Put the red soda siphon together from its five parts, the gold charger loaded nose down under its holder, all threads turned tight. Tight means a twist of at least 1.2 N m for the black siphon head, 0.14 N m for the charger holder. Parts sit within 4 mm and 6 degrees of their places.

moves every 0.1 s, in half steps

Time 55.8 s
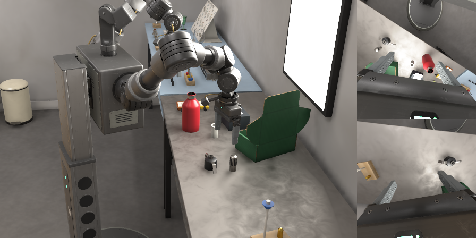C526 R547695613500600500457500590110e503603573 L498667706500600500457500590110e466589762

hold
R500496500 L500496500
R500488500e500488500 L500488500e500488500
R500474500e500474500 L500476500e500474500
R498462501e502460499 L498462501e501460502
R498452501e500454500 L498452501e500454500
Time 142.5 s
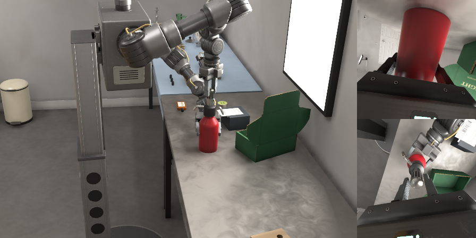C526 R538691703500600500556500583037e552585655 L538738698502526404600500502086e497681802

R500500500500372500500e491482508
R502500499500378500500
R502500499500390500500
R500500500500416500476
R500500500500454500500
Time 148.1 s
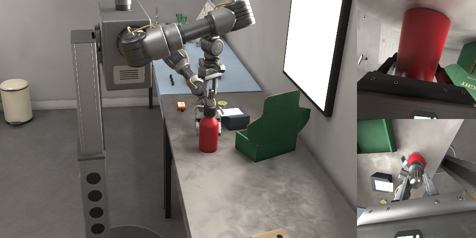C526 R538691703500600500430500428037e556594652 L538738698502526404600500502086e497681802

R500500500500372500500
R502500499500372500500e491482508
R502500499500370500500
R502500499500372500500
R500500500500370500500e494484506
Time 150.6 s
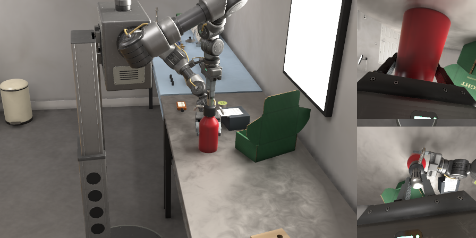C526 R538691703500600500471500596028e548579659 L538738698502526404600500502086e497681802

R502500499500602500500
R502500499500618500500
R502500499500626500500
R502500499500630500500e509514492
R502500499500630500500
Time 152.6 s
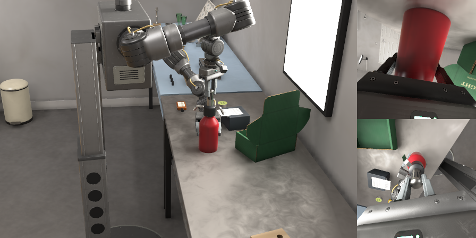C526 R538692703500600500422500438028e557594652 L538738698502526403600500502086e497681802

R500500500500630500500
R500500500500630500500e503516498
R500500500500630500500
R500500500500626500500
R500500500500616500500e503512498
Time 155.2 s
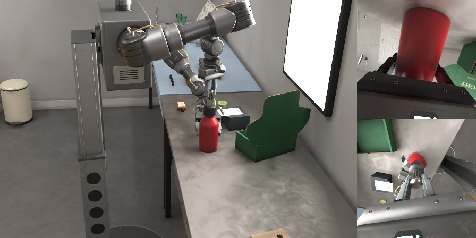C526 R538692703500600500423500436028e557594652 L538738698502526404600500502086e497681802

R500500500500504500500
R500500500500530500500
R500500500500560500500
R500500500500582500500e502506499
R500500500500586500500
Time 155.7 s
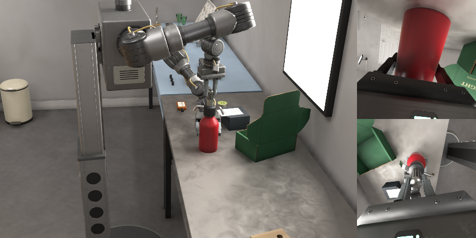C526 R538692703500600500404500472028e557596652 L538738698502526404600500502086e497681802

R500500500500568500500
R499500498500548500500
R499500498500534500500
R500500500500532500500
R500500500500530500500
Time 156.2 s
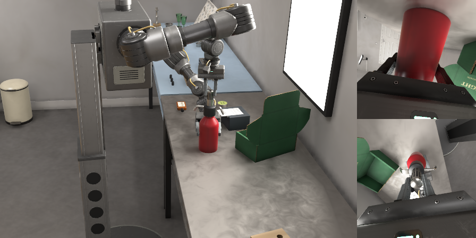C526 R538692703500600500401500510028e558597651 L538738698502526404600500502086e497681802

R500500500500530500500
R500500500500530500500
R500500500500530500500e500498500
R499500498500526500500
R499500498500518500500
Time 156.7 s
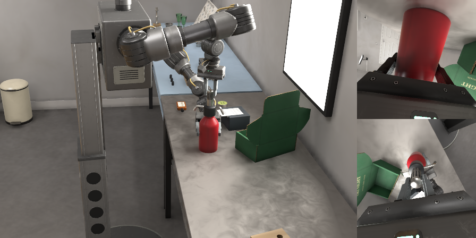C526 R538692703500600500406500533028e558598651 L538738698501526404600500501086e497681802

R499500498500512500500
R500500500500498500500 L500500500500500500500
hold
hold
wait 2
R499500498500500500514 L499500498500500500519
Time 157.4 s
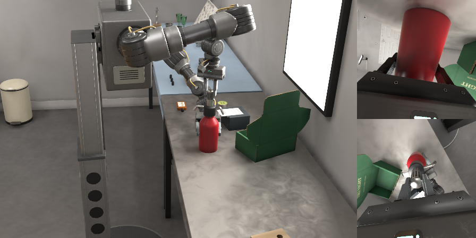C526 R538692703500600500406500534028e558598651 L538738698502526404600500502086e497681802

hold
hold
R500500500
R500496500500498500528 L499498503
R500482500 L501494521
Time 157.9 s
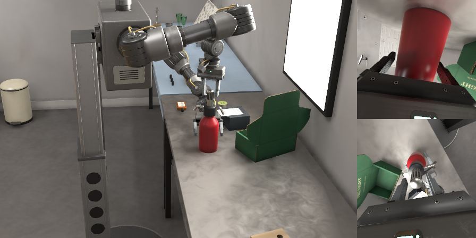C526 R538692703500600500406500533056e558598651 L538738698502526404600500502105e497681802

R499462498 L500488544
R490438492 L500478579
R478424478 L498468603
R457428458 L498448610
R443448443e488450460 L496436595
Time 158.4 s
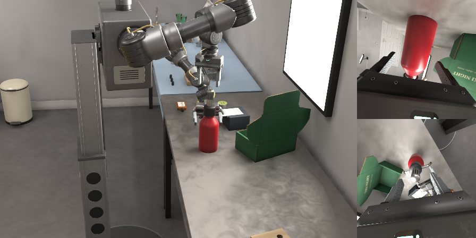C526 R535679700500600500406500533070e556587646 L538733715502526404600500502105e492674816

R449468444 L498436568500502500500
R464480459 L499450542
R481492479 L501472521
R493498492
L501498502
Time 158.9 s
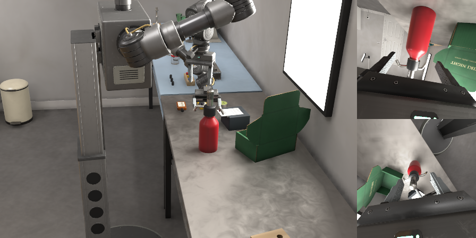C526 R526673690501600500406500533070e554582641 L537721728501527404600500501105e489666825

hold
hold
hold
hold
hold
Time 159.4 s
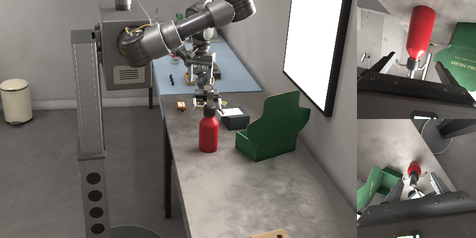C526 R526673690500600500406500533070e554582641 L538721728501526404600500501105e489666825

hold
hold
L499500498
hold
hold
hold
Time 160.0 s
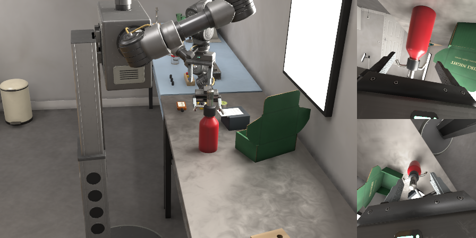C526 R526673690500600500406500533070e554582641 L538721728501526404600500501105e489666825

hold
hold
hold
hold
hold
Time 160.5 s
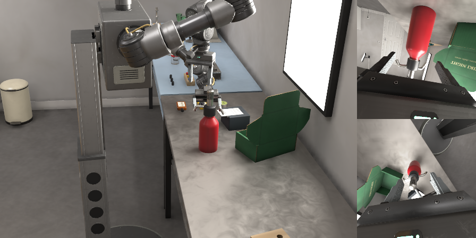C526 R526673690500600500406500533070e554582641 L538721728501526404600500501105e489666825

hold
hold
hold
hold
hold
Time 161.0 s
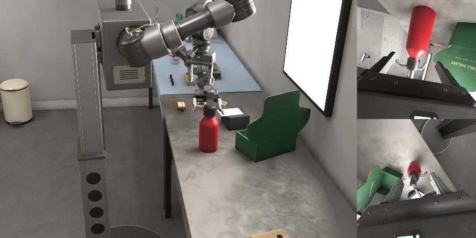C526 R526673690500600500406500533070e554582641 L538721728501526404600500501105e489666825

done
